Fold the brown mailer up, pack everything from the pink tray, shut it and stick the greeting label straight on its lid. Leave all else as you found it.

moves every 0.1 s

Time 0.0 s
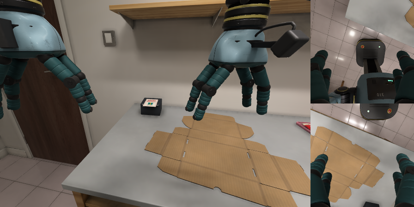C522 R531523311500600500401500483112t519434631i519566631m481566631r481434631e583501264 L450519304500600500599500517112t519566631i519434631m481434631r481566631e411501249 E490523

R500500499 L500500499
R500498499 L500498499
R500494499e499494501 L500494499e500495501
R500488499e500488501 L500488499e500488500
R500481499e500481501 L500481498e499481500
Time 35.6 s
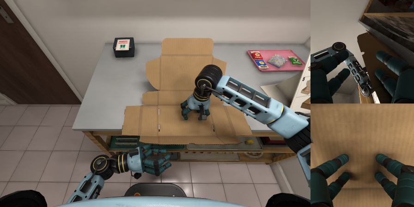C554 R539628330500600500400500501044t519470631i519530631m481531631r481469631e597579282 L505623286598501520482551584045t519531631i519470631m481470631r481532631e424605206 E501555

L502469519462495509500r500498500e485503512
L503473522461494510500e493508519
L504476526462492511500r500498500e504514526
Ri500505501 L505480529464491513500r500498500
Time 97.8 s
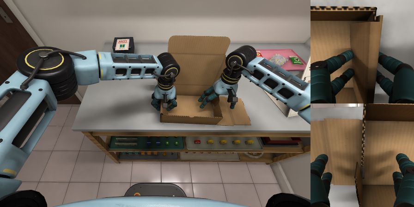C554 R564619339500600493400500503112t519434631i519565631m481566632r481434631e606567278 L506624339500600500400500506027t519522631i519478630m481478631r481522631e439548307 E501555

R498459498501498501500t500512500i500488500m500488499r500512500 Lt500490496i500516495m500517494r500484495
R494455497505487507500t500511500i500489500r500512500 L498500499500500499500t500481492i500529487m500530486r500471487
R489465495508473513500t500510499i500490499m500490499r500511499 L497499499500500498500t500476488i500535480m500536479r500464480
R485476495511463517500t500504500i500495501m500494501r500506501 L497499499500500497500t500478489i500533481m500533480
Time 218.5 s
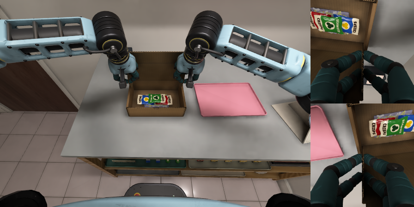C554 R525588348501592538401496513000t519495631i519507631m481507630r481495630e591552295 L471588348500592538401504491000t519507630i519495630m481495631r481507631e402530295 E501555

R499514484517499500500 L501515483517501500500
R498517481520498500500e513529486 L498518483521500500500e488599490
R499519481522497498500e511538484 L496520484522501501500e491582484
R500519482521495496500t500525483m500468476e509539483 L496520485521503503500e491563481
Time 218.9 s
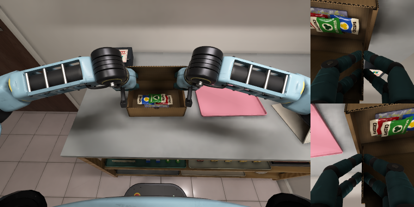C554 R525594343501581558401494510000t519495631i519507631m481507630r481494630e596559291 L471593343501581558400506493000t519507630i519495630m481495631r481507631e397558293 E501555

R501517485518493495500e509527484 L496518487518506505500e492539482
R502514489514493494500 L496514489515507506500e492523485
R502508493509494495500 L497509493
R501504496
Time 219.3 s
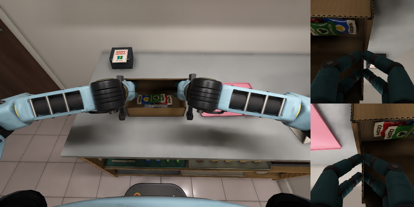C554 R525598340501572570400499502000t519495631i519507631m481507630r481494630e599566286 L470597340501571570400502500000t519507630i519495630m481495631r481507631e395568288 E501555

hold
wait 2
Rt500519490i500471481m500476485r500525484
Rt500506498i500491496m500492497r500508497
Rt500499500i500501500m500501500r500499500
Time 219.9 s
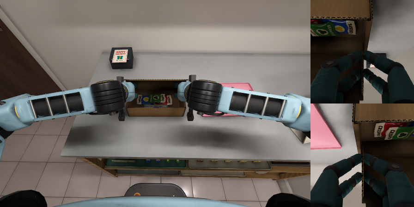C554 R525598339501571570400500502000t519494631i519508631m481508630r481494631e599566286 L470598340501571571400501500000t519507630i519495630m481495631r481507631e394568288 E501555

Rt500497500i500503500m500503500r500497500
Rt500494499i500505499m500505499r500495499
Rt500493499i500506499m500507500r500493500 L500500499
Rt500493499i500504499m500505500r500493500
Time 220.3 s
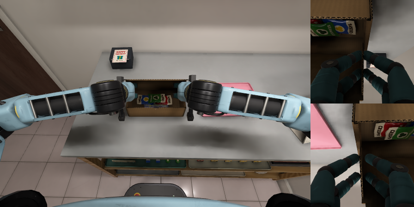C554 R525598339501571570400500501010t519487631i519513631m481513630r481488630e599566286 L470598340501571571400501500000t519507630i519495630m481495631r481507631e395568288 E501555

Rt500496500i500502500m500502501r500497501
Rt500500501
hold
Rt500502500
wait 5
R500500500
hold
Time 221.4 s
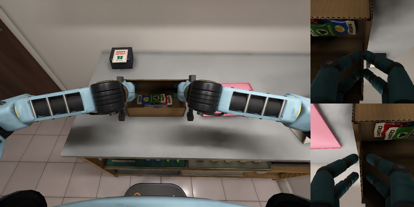C554 R525598339501571570400500502012t519486631i519514631m481514631r481486631e599566286 L470598340501571571400501500000t519507630i519495630m481495631r481507631e395568288 E501555

hold
hold
R500494481t500494500i500506500m500506500r500494500e501505497
R503490465499498498500e504510492
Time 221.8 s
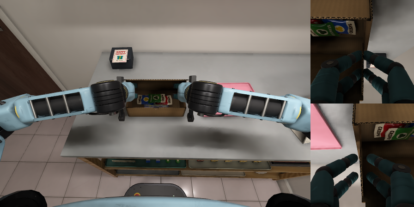C554 R525598338501571570400500502014t519485631i519515631m481515631r481485631e599567286 L470598340501571570400501500000t519507630i519495630m481495631r481507631e395568288 E501555

R516496465494487490500e519501481
R532504477487474481500m500502500
R540503490481462477500
R540493496477454479500
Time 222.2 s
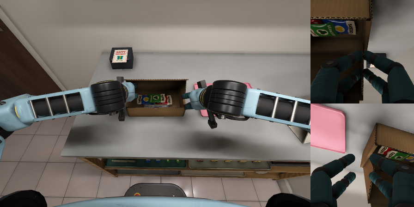C554 R535598329497581558406517470024t519480631i519520631m481520631r481480631e608564278 L469598340501571571400501500000t519507630i519495630m481495631r481507631e394568288 E501555

R536480499474449483500
R531470501473447487500
R521459502472446488500
R510449502472445487500
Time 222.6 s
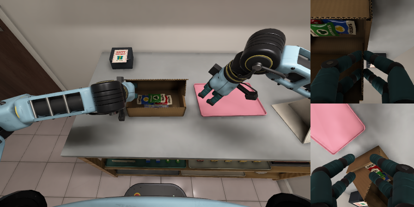C554 R544589329487596524444512418024t519480631i519520631m481520631r481480631e613554273 L469598340501571571400501500000t519507630i519495630m481495631r481507631e394568288 E501555

R494435501472444485500e460465554 Li500534474r500463471e500501500
R478428501474447484500e446445558
R454442500482461487500e440435550
R433464500e439438537
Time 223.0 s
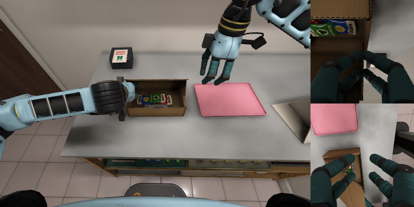C554 R536568329498600492496492400024t519480631i519520631m481520631r481480631e599540290 L470598340501571570400501500000t519507630i519495630m481495631r481507631e395568288 E501555

R419484500e437448528
R415494500e434464524
R419502501e434480521
R427507501
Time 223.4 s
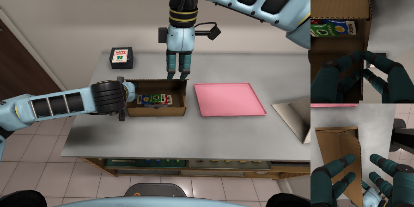C554 R509566330501599490499490401024t519480631i519520631m481520631r481480631e577526299 L470598340501571570400501500000t519507630i519495630m481495631r481507631e395568288 E501555

R450507500501500501500
hold
R492502499
hold
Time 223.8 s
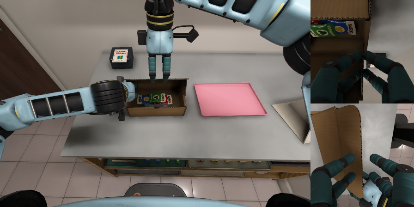C554 R499568330501600491499491400024t519480631i519520631m481520631r481480631e567525301 L470598340501571570400501500000t519507630i519495630m481495631r481507631e395568288 E501555

hold
hold
R500506492501499500500t500505500i500496500m500495500r500505500 Lt500488494i500519489m500520488r500479488
R500512487 Lt500499500i500499500m500501500r500501500
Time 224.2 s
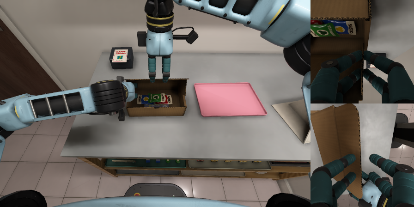C554 R499569329500600491500491400020t519483631i519519631m481518631r481482631e567525301 L470598340501571570400501500000t519507630i519494630m481494631r481507631e395568288 E501555

R500512488501499500500t500505500i500496500m500495500r500505500 Lt500502500i500498500m500498500r500502500
R500507495501499500500t500505500i500496500m500495500r500505500 Lt500504500i500496500m500497500r500504500
R500502500t499500500i500496500m500495500r500505500 Lt500511500i500489500m500488499r500511500
R500501502t500499500i500496500m500495500r500505500 Lt500513500i500488500m500486499r500512500
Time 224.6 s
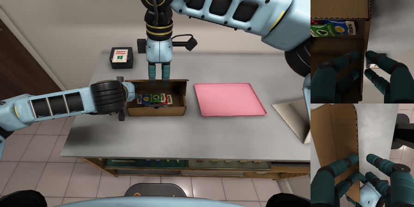C554 R499571327501600492501492400012t519487631i519515631m481513631r481486631e569526301 L470598340501571570400501500007t519513630i519489631m481489631r481512631e395568288 E501555

R500500502i500496500m500495500r500501500 Lt500508501m500490500r500509500
R500500502t500499500i500496500m500495500r500499500 Lt500502501r500504500
Ri500496500m500495500 Lm500499500r500501500
Ri500496500m500495500 Lt500499500
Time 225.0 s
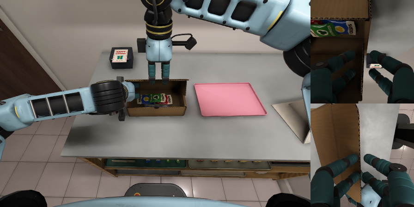C554 R499571328501600492501492400009t519485631i519510631m481507631r481487631e568527302 L470598340501571570400501500024t519520631i519480631m481480631r481520631e395568288 E501555

R501500500i500496500
Ri500496500m500498500
Rt500504499i500495498m500494497r500507498
Rt500506498i500494497m500492496r500509497
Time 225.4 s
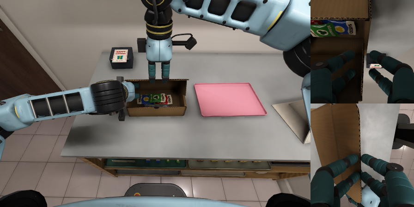C554 R499572328501600492501492400002t518487631i519505630m481503630r481489631e568527301 L470598340501571570400501500024t519520631i519480631m481480631r481520631e395568288 E501555

Rt500506498i500494497m500492496r500509497
hold
L501496486
L500490469
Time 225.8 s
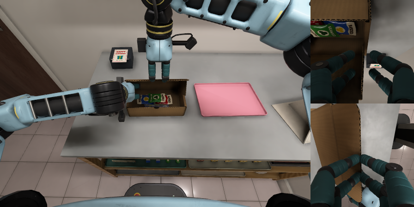C554 R499571328500600492501492400000t518489630i519503629m481500629r481492630e568527301 L470597337501571570400501500024t519520631i519480631m481480631r481520631e395568287 E501555

Rr500505498 L488494463496509508500e486499487
Rr500505498 L471505471490522518500
L459512488485537526500
Rm500495498 L457511503483548527500
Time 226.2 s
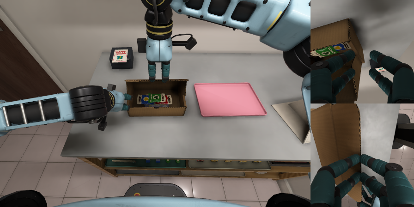C554 R499572328500600492501492400000t518489630i519503629m481500629r481492630e568527302 L461599329504579561406483528024t519520631i519480631m481480631r481520631e387566281 E501555

Ri500498499m500497499r500504498 L461505515483555524500
Rt500498501i500503502m500506502r500496501 L466501522483559521500
Rt500502501i500501502 L474499533486556516500
Rt500502501m500507502r500495501 L483501544490549512500
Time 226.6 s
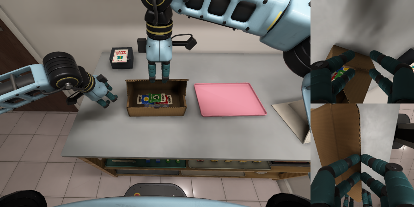C554 R499572328501600492501492400000t518489631i519505631m481504630r481490630e568527302 L450601337516591538449475582024t519520631i519480631m481480631r481520631e379557272 E501555

R501502498501500500500t500504501m500505501r500496501 L495505559495538507500
R501504495502500501500t500501499i500497499m500499499r500501499 L505509572499529502500
R501505493504500501500t500504498i500492496m500493496r500507497 L512512580501523499500
R501506492504500501500t500504498i500491496m500491496r500509497 L515513584503519498500
